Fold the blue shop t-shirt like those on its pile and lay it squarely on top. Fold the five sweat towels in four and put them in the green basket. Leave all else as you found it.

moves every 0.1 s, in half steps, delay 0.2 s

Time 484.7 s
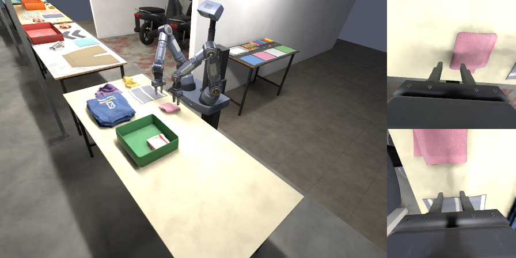C540 R444737643500600500423500436040e452625701 L482735609500600500436500577046e537621602

R542528465 L520498454
R535524470 L518500463
R525516479 L513500475
R516510487 L507498485
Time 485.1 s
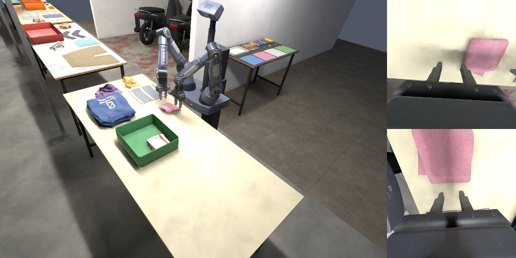C540 R454743635500600500423500436037e450628689 L487735599500600500436500577046e542620599

R508504496 L504498493
hold
hold
hold
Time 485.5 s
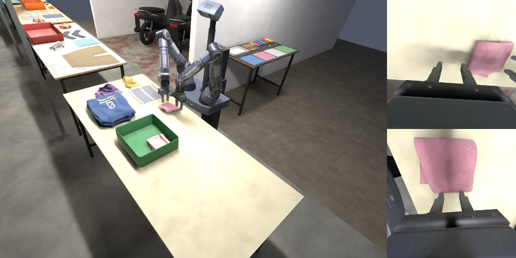C540 R458745632500600500423500436037e450629684 L489735595500600500436500577046e544621598

hold
hold
L500500503
R499500502
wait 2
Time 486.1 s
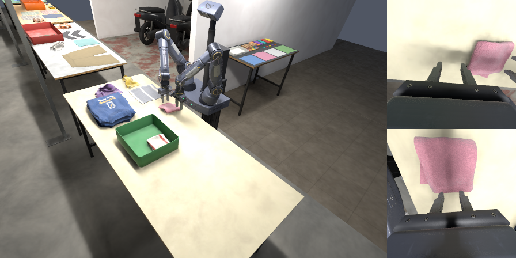C540 R458745632500600500423500436037e450629684 L489735595500600500436500577046e544621598

hold
R502508501
R500518503
R500524503e487514487
R503526503e486514486
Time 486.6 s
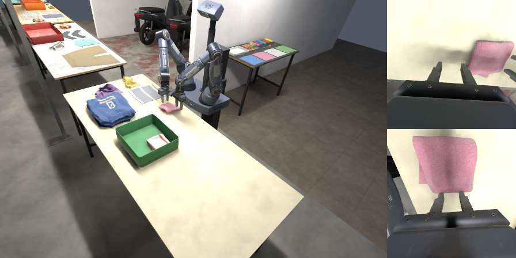C540 R457747632500600500423500436037e449630684 L489735595500600500436500577046e544621598

R502526504e490512481
R500524503
R500522500
R502520501
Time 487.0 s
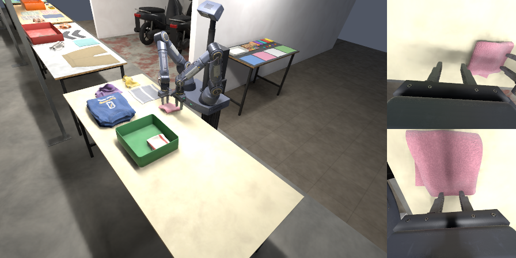C540 R457752632500600500423500436037e447632680 L488735595500600500436500577046e544621598

R502514501
R502512501
R500512503
R500510503
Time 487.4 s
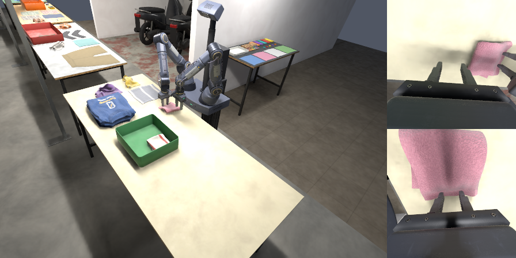C540 R457756632500600500423500436037e446634677 L489735595500600500436500577046e543621598

R500510503
hold
hold
R500510503499500502496
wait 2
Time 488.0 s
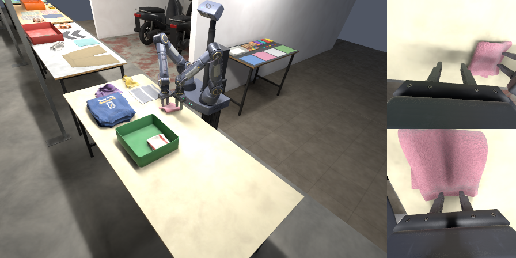C540 R457756632500600500423500436037e446634677 L489735595500600500436500577046e543621598

hold
hold
R499510502
R499510502500500503496
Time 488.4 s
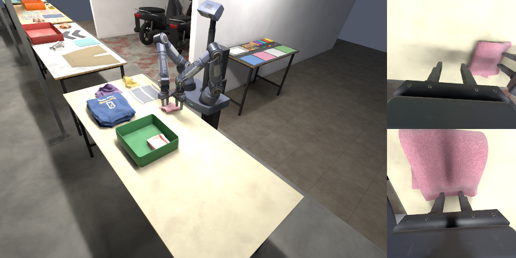C540 R458756632501600500423500436034e446634677 L489735595500600500436500577046e543621598

hold
hold
hold
R499510502500502503495
hold
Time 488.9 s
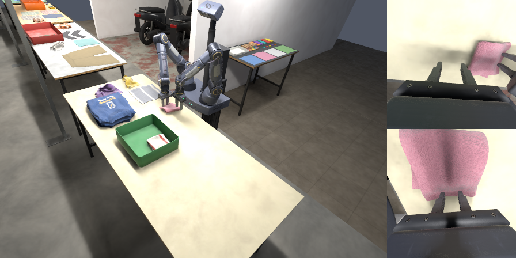C540 R458756632501600500424500435031e446634677 L489735595500600500436500577046e543621598

hold
hold
R499510502499500502494
hold
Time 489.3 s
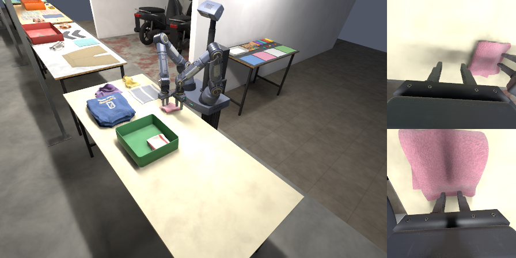C540 R458756632500600500423500436028e446634677 L489735595500600500436500577046e543621598

hold
hold
R499510502502500501495
hold
hold
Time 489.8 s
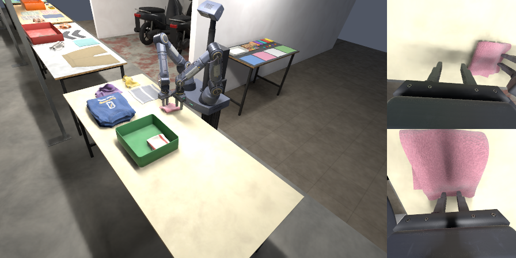C540 R458756632501600500423500436025e446634677 L489735595500600500436500577046e543621598

hold
R497510500499500502493
hold
hold
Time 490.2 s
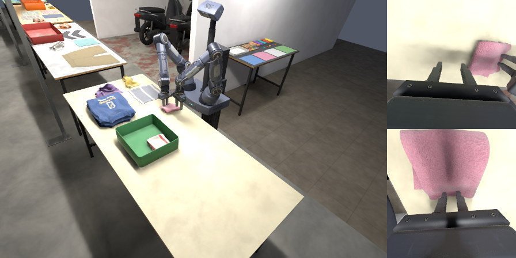C540 R458756632501600500424501436022e445635677 L489735595500600500436500577046e543621598

R499510502500502503500
R499512502500502503493
hold
R499510502499500502495
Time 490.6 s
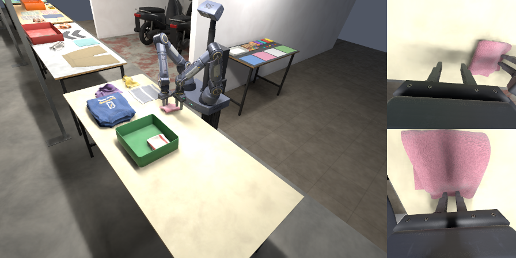C540 R458756632501600500423501436015e445635677 L489735595500600500436500577046e543621598

hold
R497512500500500503496
hold
hold
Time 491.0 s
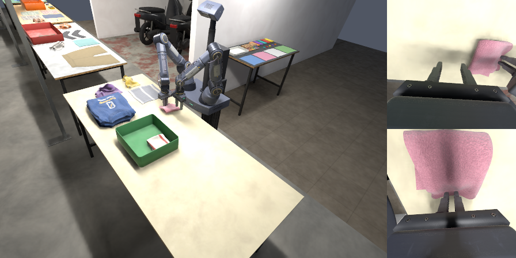C540 R458756632501600500424500436010e446634677 L489735595500600500436500577046e543621598

hold
R497512500500502503496
hold
hold
hold
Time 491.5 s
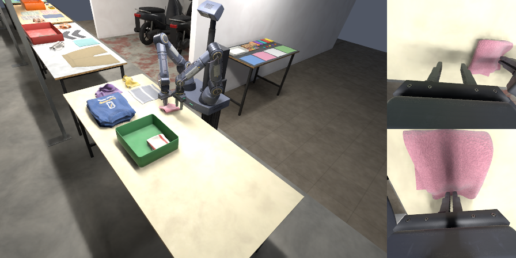C540 R458756632500600500423500436005e446634676 L489735595500600500436500577046e543621598

hold
R499512502500500500490
hold
hold
hold
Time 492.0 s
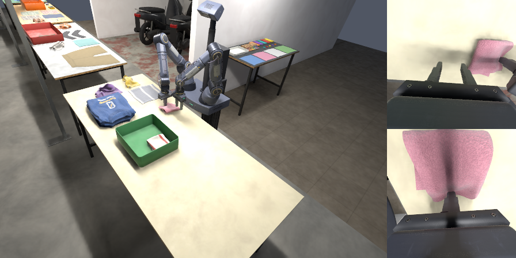C540 R458757632501600500423500436000e446635677 L489735595500600500436500577046e543621598

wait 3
R499508502
R499504502
R500498500
R500490500
R503482500
R504476501
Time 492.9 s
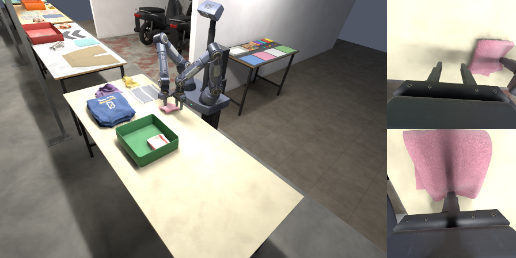C540 R457756632501600500423501436000e446634677 L488735595500600500436500577046e543621598

R503474500
R503474500
R503476500
R503480500
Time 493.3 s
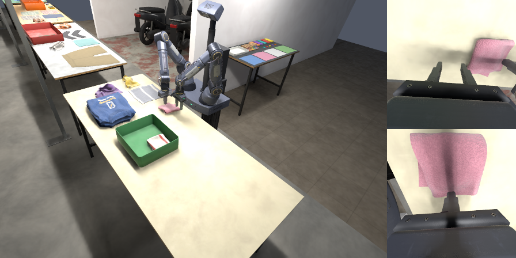C540 R458751632500600500423500436000e447632680 L488735595500600500436500577046e544621598

R503486500
R502490501
hold
hold
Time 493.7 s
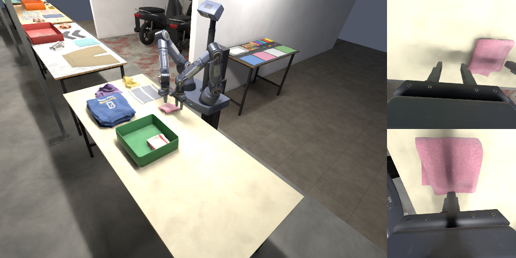C540 R458747632500600500423500436000e448630683 L488735595500600500436500577046e544621598

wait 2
R500504500500500500513
R500506500500500500532
R499508502
R497510500499500502540
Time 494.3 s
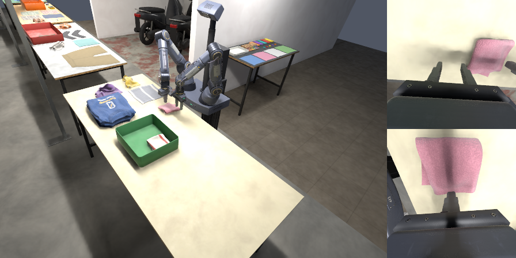C540 R458748632500600500423500436000e448630683 L488735595500600500436500577046e544621598

R497510500499500502538
R499510502500500500537
R499508502
R499508502
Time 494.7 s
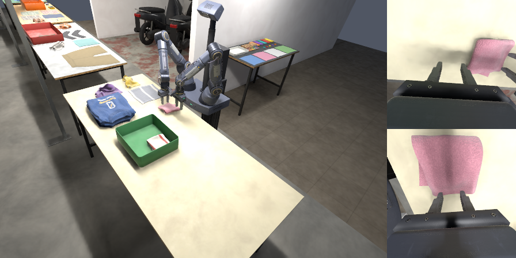C540 R457750631500600500423500436049e448631682 L488735595500600500436500577046e544621598

hold
hold
hold
R500502500
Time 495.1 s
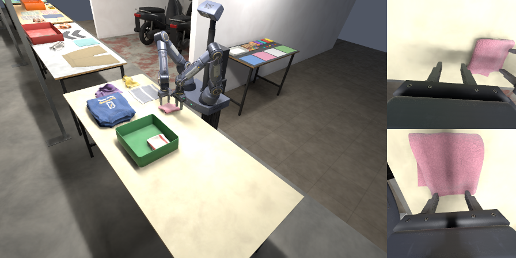C540 R457751631500600500423500436064e447632681 L488735595500600500436500577046e544621598

R500506500
R502508501
R502510501
R502512501
R502514501
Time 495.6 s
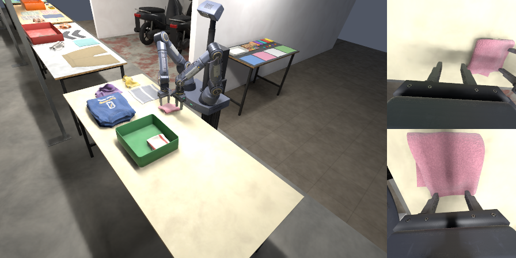C540 R457752631500600500423500436064e447633680 L488735595500600500436500577046e544621598

R502516501
R500516503
R500514503
R500512503
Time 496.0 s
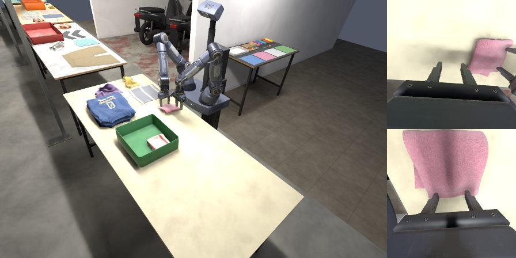C540 R457755631500600500423500436064e446634677 L488735595500600500436500577046e544621598

R500512503
hold
hold
R500510503500500503495
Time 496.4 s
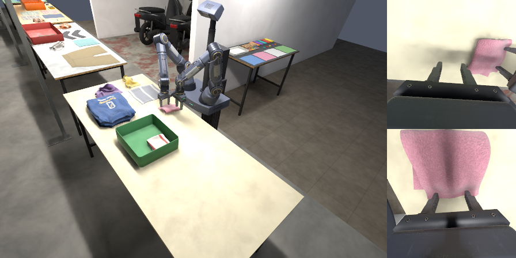C540 R457756631501600500423500436064e445635676 L489735595500600500436500577046e543620598

hold
hold
hold
hold
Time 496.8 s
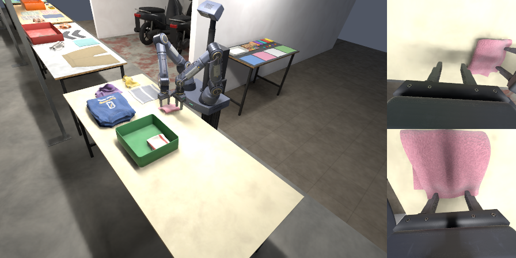C540 R457756631501600500423501436064e445635676 L489735595500600500436500577046e543621598

hold
R499510502499500502495
hold
R499510502499500504496
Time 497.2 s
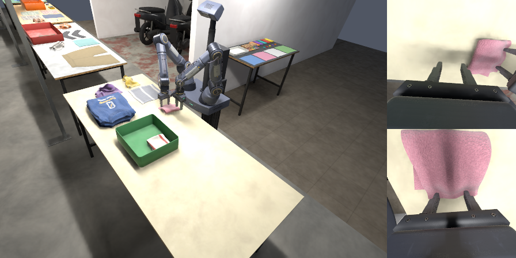C540 R457756631501600500423501436060e445635676 L489735595500600500436500577046e543621598

hold
R497510500499500502495
hold
R497510500499500502495 L500498503
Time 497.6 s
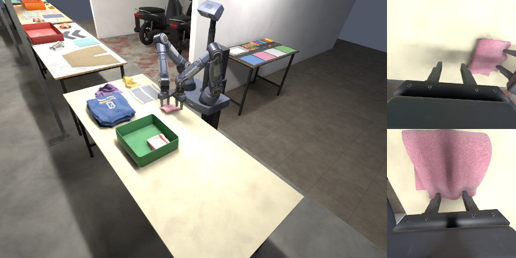C540 R457756631500600500424501436053e446635676 L489735595500600500436500577046e543621598

hold
R499510502499502504495
hold
R499510502500500503495
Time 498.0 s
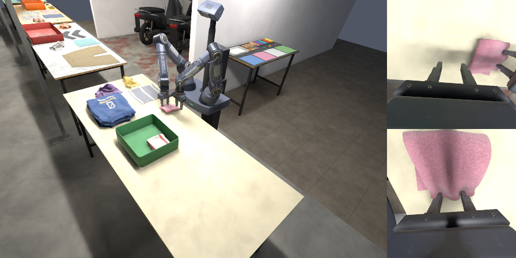C540 R457756631501600500424501435045e445635677 L488735595500600500436500577046e543621598

hold
R497510500499500502495
hold
R499510502500500503494
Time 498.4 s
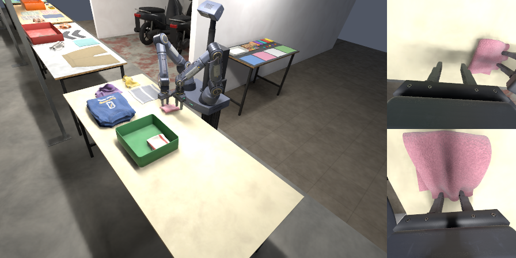C540 R457756631501600500423501436034e445635676 L488735595500600500436500577046e543621598

hold
R499512502499500502495
hold
R497510500499502502493
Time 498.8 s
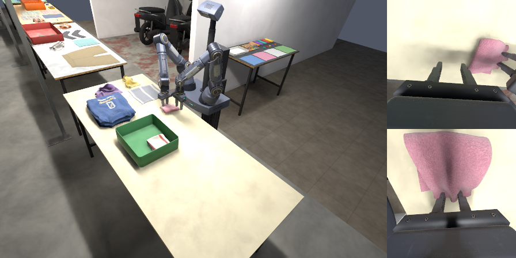C540 R457756631501600501424501435028e446635676 L488735595500600500436500577046e543621598

hold
R499510502500500503494
hold
R499510502500500503493
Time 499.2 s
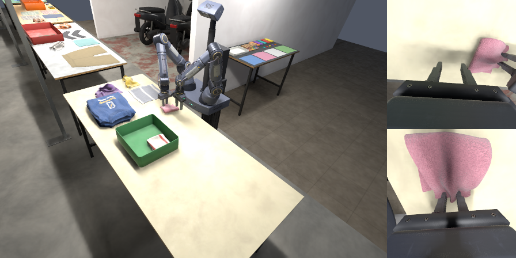C540 R457756631501600500423501436020e445635677 L489735595500600500436500577046e543621598

hold
R497512503499502502493
hold
hold
